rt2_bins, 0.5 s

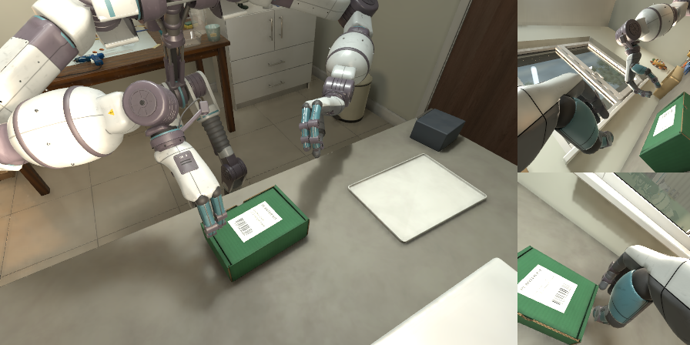R 623 -233 938, 6 -1 -100, 100 -6 6, 34, tips 22 30 153, 30 85 155, 6 85 155. L 618 72 971, 60 -61 -51, -8 59 -81, 26, tips 21 -35 153, 29 -81 155, 6 -81 154. Base. Camera 1005 -344 1420, -61 39 -69, 58 82 -5

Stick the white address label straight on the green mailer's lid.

0 136 181 84 128 123 126 192 128 130 128 128 127 128 128 127 128 128 128 128 128 128 128 199 128 128 128 128 128 128 128 128 128 128 128 128
